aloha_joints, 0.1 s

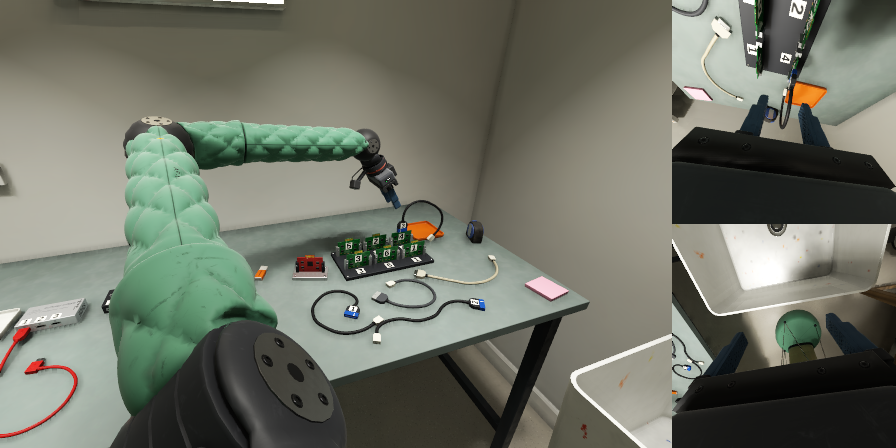R joints 106 29 -84 110 -72 97 -96, 641 22 320, 0 0 -100, 0 -100 0, 110. L joints 43 106 -50 96 108 -54 -13, 599 865 187, 49 -3 -87, 7 100 0, 44. Torso joints 568. Head 68 26. Camera 94 91 558, 34 83 -44, 93 -38 0
[0.753, 1.859, -0.870, 1.669, 1.879, -0.948, -0.230, 0.40, 1.847, 0.502, -1.467, 1.927, -1.263, 1.701, -1.682, 1.00, 0.568, 1.182, 0.453]

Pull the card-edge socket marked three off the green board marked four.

[0.740, 1.822, -0.878, 1.645, 1.861, -0.917, -0.229, 0.40, 1.846, 0.503, -1.467, 1.928, -1.263, 1.701, -1.683, 1.00, 0.568, 1.182, 0.453]
